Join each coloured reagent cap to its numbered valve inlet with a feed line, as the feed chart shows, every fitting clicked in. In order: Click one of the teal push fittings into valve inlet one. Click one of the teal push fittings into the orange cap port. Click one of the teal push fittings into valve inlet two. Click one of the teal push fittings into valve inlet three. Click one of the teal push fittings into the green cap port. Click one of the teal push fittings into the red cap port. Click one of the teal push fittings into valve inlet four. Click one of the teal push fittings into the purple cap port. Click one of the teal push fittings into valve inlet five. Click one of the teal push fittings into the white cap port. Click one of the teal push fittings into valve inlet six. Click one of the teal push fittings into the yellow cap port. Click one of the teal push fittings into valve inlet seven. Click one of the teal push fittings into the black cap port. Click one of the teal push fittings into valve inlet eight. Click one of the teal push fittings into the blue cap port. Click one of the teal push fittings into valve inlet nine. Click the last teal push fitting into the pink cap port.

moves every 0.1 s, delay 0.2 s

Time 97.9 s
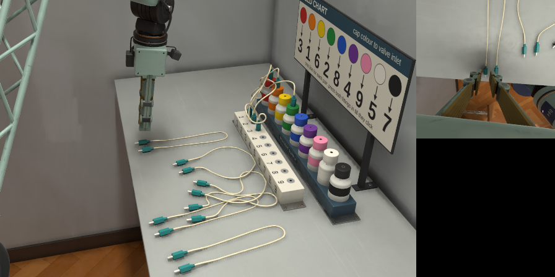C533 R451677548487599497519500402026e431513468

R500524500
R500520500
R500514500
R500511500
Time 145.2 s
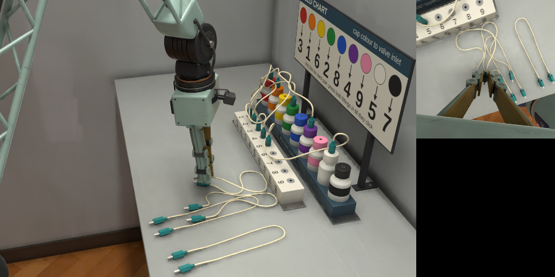C533 R496677488511599498479500402014e445499435

R517484513497494481500
R518485514497494481500
R519486514497494480500
R521488515498494480500
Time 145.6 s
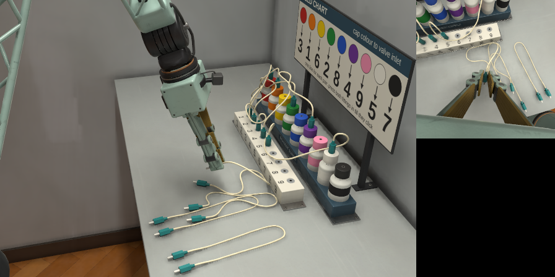C533 R502671493535594496488500401014e436497436

R522488516499493480500
R523489517500493479500
R523490518500493479500
R523492518500493479500
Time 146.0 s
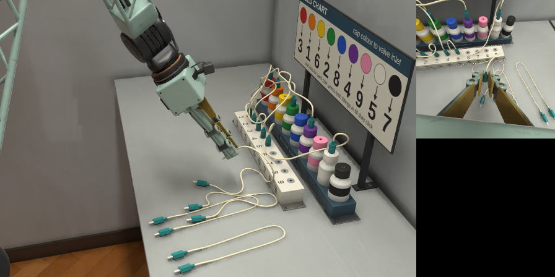C533 R511666499557582497496499400014e432498441

R523494517501493479500
R522496517502493479500
R522498517502493479500
R521501516502493479500
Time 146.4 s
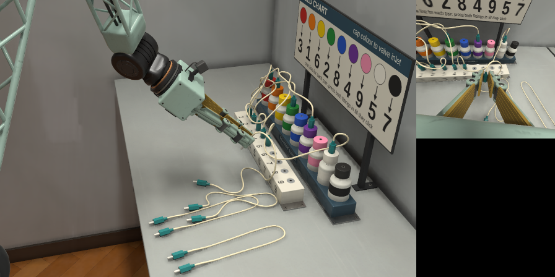C533 R520663505577564504505500400014e432503451

R519503515502493479500
R518505514503493479500
R517507513504494479500
R515511512504494480500
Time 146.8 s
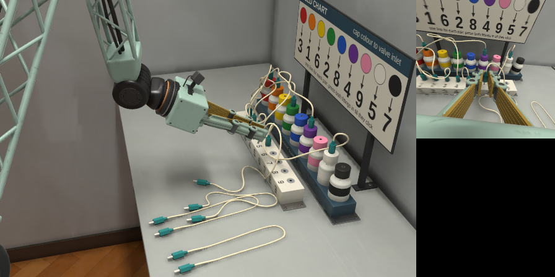C533 R529663512590542513515500401014e437513465

R513515510504494481500
R511519508503495486500
R508522505502497492500
R505517503
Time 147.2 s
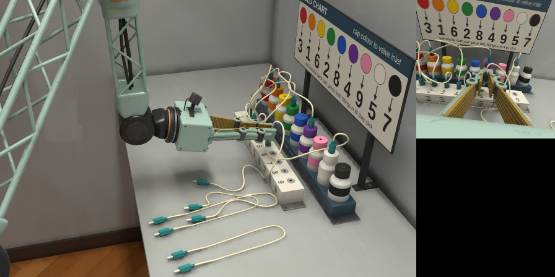C533 R535667516596519522522500403014e447531483

R502508501
hold
hold
hold
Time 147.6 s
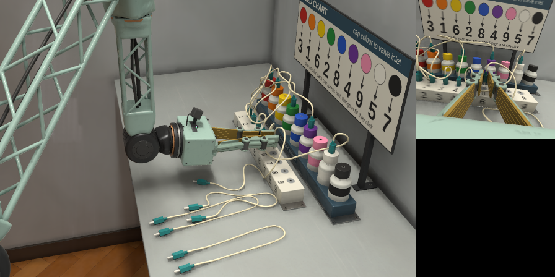C533 R537673517596514524524500403014e452543491

R500506500
R500512500499500501500
R501514500
R500511500
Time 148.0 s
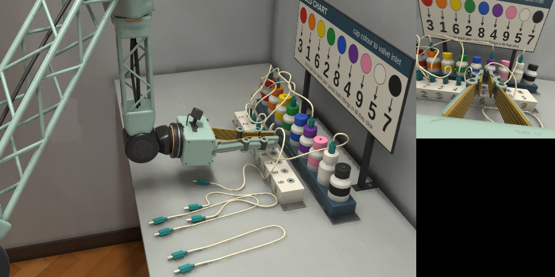C533 R536674517596514524524500403014e453543491

R500510500
R500510500
R500511500
R500512500
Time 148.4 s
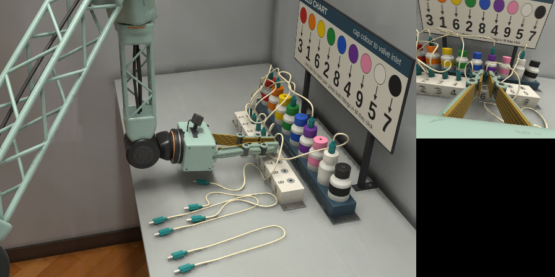C533 R537678517596514524524500403014e454547494

R500511500
R500507500
R500503500
R500499500
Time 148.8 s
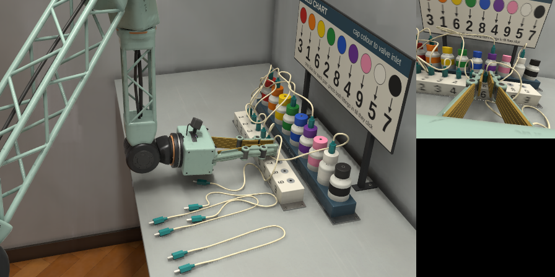C533 R537679517596512524524500403014e455551496

hold
hold
hold
R500501500
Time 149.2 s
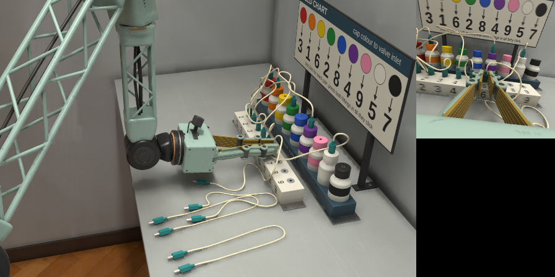C533 R537679517596515524524500403014e454548495

hold
hold
R500501500500500500511
hold
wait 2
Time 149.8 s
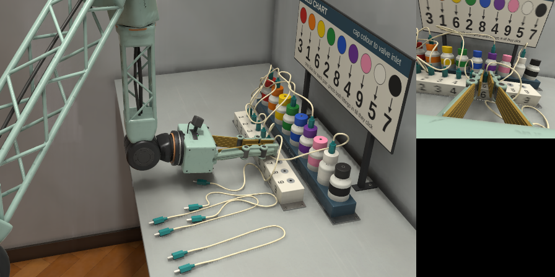C533 R537679517596515524524500403014e454549495

hold
hold
R497498499500500501500
R492494498500501503500
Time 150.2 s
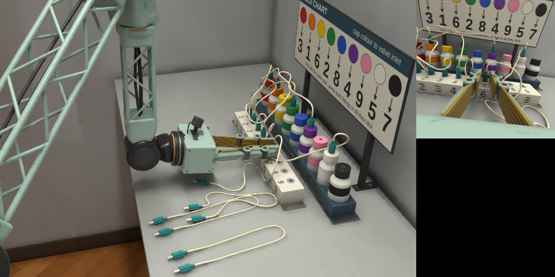C533 R537680517596515524524500403026e455549495

R489488497499503506500
R491483496497506511500
R492481496497507515500
R490480495497508518500
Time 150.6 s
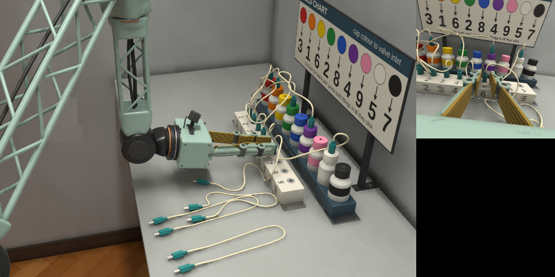C533 R534677516596520521522500402026e451544493

R488483494497508520500
R487485494498508520500
R485487493498508520500
R483489492499508520500
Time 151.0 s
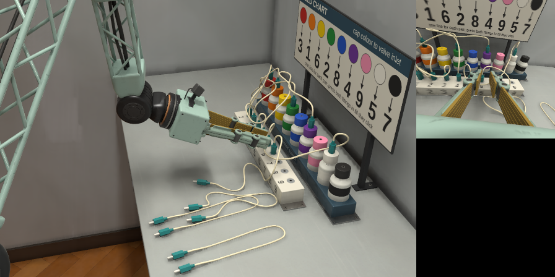C533 R530669514590542510511500401026e441523477

R482491490500508520500
R482493490500508520500
R482495490500508520500
R481496490501508519500
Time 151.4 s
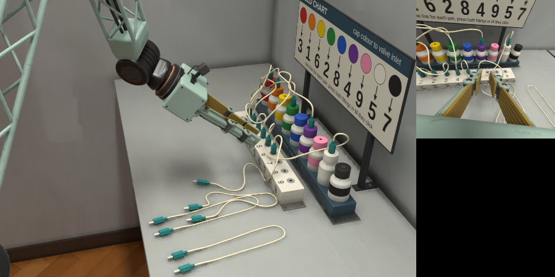C533 R523665510577563500500500400026e434509460

R481498489502508519500
R480501489502508519500
R481503488502509520500
R481504489502509520500
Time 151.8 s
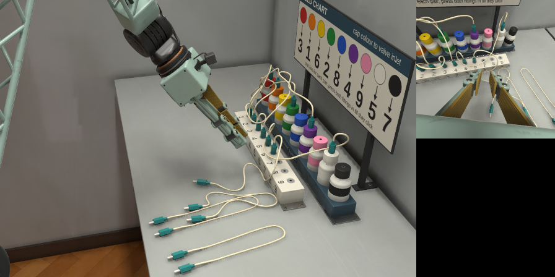C533 R514663507559580494489501401026e433502449

R482505489503508520500
R482507489504508519500
R483508489504508519500
R483509489504508519500
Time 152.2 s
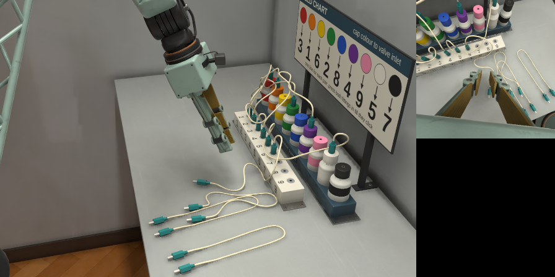C533 R506665503536593492478501402026e435499441

R485511490505508519500
R487512491506508519500
R489512493506508519500
R491513494506508518500
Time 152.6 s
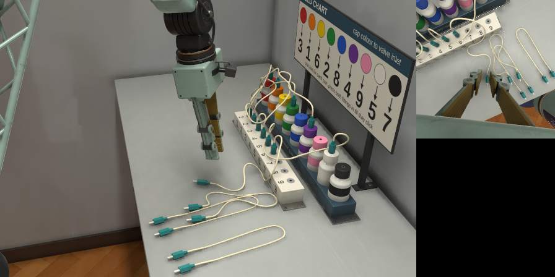C533 R500668499513599496467501406026e440499437

R493514495506507516500
R495514496505505511500
R497511497503503507500
R498507498
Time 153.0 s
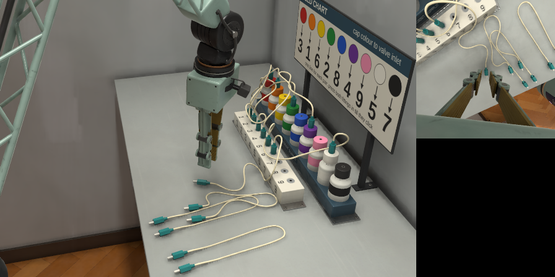C533 R497673498491600504457500410026e450501435

hold
hold
hold
hold
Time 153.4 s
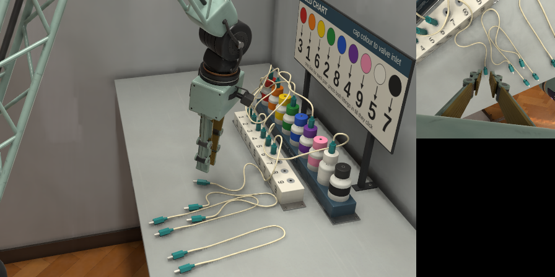C533 R496675497487599506456500410026e453502435

R500501500500497500500
R500504500500494500500
R499510501500490500500
R499516501500487500500
R499520502500486500500
